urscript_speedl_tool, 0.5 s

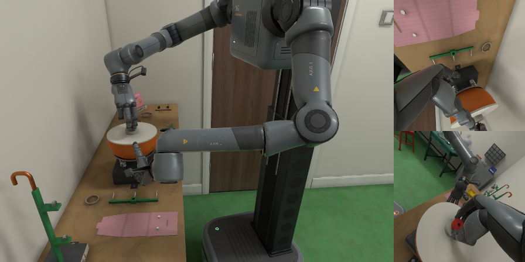R -229 367 806, -1 100 0, 32 1 -95, 25, tips 17 25 123, 25 67 125, 6 67 124, -13 42 58. L -188 446 684, -53 -10 84, 1 -99 -11, 96, tips 17 13 122, 29 -106 123, 6 -107 125, -18 -107 121. Base. Camera 579, 0 44 90, 100 0 0

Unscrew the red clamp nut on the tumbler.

speedl(in_tool([0.000, 0.002, -0.003, -0.01, 0.00, -2.07]), a=5) # right
rq_move(227) # right
set_thumb([0.000, 0.000, 0.000]) # right
set_index([0.000, 0.000, 0.000]) # right
set_middle([0.000, 0.000, 0.000]) # right
set_ring([0.000, 0.002, -0.003]) # right
speedl(in_tool([0.000, 0.000, 0.000, 0.00, 0.00, 0.00]), a=5) # left
rq_move(0) # left
set_thumb([0.000, 0.000, 0.000]) # left
set_index([0.000, 0.000, 0.000]) # left
set_middle([0.000, 0.000, 0.000]) # left
set_ring([0.000, 0.000, 0.000]) # left
set_base([0.000, 0.000, 0.000])
